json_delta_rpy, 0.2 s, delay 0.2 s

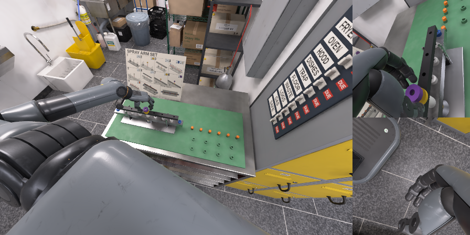R 14 -338 701, -78 0 -62, 62 1 -78, 32, tips 17 23 124, 26 71 125, 6 71 124, -15 71 121. L 397 407 1033, 0 -1 -100, -80 60 -1, 36, tips 17 -21 123, 26 -73 125, 6 -72 124, -13 -40 66. Base. Head 31 57. Camera 110 35 1619, 46 27 -84, 51 -86 0

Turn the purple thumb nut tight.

{"right": {"grip": 0.32}, "left": {"position": {"x": 1.3, "y": 0.3, "z": 1.0}, "rotation": {"roll": -0.1, "pitch": -0.1, "yaw": 20.6}}}
